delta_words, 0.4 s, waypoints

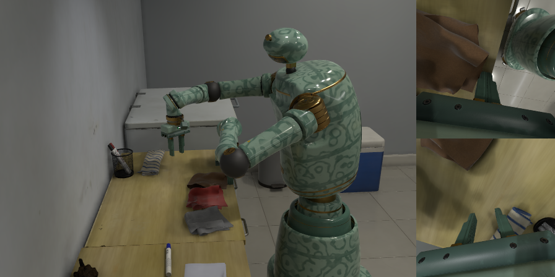R -144 642 1706, 0 100 1, -75 1 -66, 38. L 65 719 1576, 1 100 0, 100 -1 3, 0. Base. Camera 1482, -1 33 94, 100 3 0

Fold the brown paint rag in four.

R right 20 down 10 near 40 ccw 13 close 8 L down 2 tipaway 0 open 5 B500500500
